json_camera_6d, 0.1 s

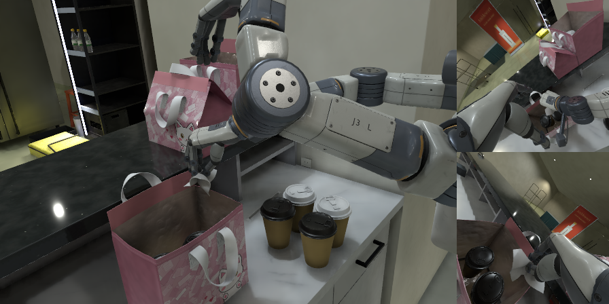R -70 50 841, -28 86 43, -96 -29 -4, 0, tips 15 36 124, 22 50 125, 4 47 126, -13 47 121, -27 49 109. L 9 -170 685, 8 91 41, 73 23 -65, 96, tips 15 12 123, 21 -106 124, 4 -106 125, -13 -107 122, -28 -104 102. Camera 672, -8 -91 -41
{"right": {"position": [-0.070, 0.050, 0.841], "rotation": [-0.093, 0.425, -0.900, -0.956, -0.289, -0.038], "gripper": 0.000, "thumb": [0.015, 0.036, 0.124], "index": [0.022, 0.050, 0.125], "middle": [0.004, 0.047, 0.126], "ring": [-0.013, 0.047, 0.121], "little": [-0.027, 0.049, 0.109]}, "left": {"position": [0.009, -0.170, 0.685], "rotation": [0.681, -0.345, 0.646, 0.728, 0.229, -0.646], "gripper": 0.096, "thumb": [0.015, 0.012, 0.123], "index": [0.021, -0.106, 0.124], "middle": [0.004, -0.106, 0.125], "ring": [-0.013, -0.107, 0.122], "little": [-0.028, -0.104, 0.102]}}

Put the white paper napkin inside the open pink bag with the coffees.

{"right": {"position": [-0.086, 0.080, 0.831], "rotation": [-0.047, 0.422, -0.905, -0.961, -0.265, -0.074], "gripper": 0.000, "thumb": [0.018, 0.066, 0.111], "index": [0.020, 0.033, 0.118], "middle": [0.005, 0.039, 0.121], "ring": [-0.012, 0.047, 0.121], "little": [-0.027, 0.049, 0.109]}, "left": {"position": [0.009, -0.170, 0.686], "rotation": [0.681, -0.346, 0.645, 0.728, 0.229, -0.646], "gripper": 0.096, "thumb": [0.015, 0.012, 0.123], "index": [0.021, -0.106, 0.124], "middle": [0.004, -0.106, 0.125], "ring": [-0.013, -0.107, 0.122], "little": [-0.028, -0.104, 0.102]}}
